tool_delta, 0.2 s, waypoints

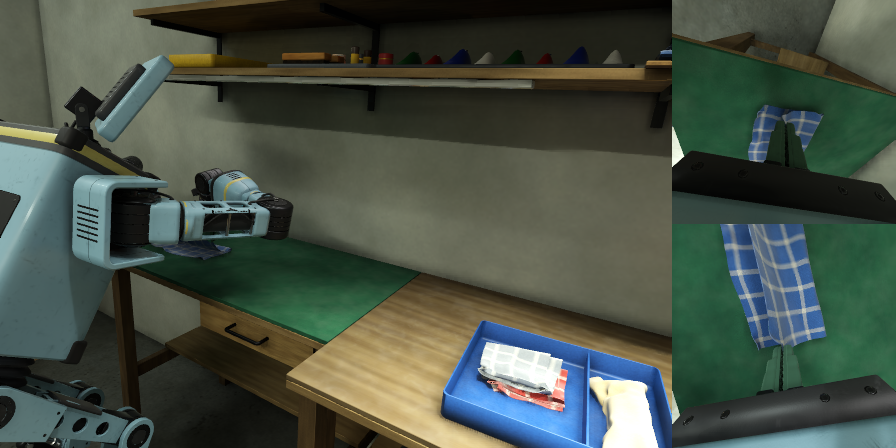R -387 441 1352, -10 95 29, 49 -21 85, 2. L -635 440 1489, 30 95 5, 49 -20 85, 2. Base. Camera 513, 1 27 96, 100 -5 0

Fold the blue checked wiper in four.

R496478514496498499499 L503478516495502501498 B500500500
